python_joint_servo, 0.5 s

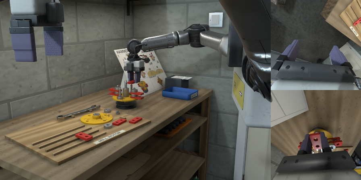R joints 110 68 -118 84 -82 80 -55, 523 -522 122, 0 0 -100, -94 35 0, 28. L joints -32 137 37 91 129 -85 27, 516 347 352, 0 0 -100, 0 -100 0, 94. Torso joints 424. Base. Camera 214 846 404, 21 -95 -23, -98 -21 -1
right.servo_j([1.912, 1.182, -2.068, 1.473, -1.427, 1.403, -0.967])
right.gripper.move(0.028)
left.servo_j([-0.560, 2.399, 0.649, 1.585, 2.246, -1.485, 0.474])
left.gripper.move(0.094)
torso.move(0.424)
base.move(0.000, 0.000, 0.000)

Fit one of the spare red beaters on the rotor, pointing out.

right.servo_j([1.861, 1.181, -2.071, 1.472, -1.440, 1.349, -0.965])
right.gripper.move(0.001)
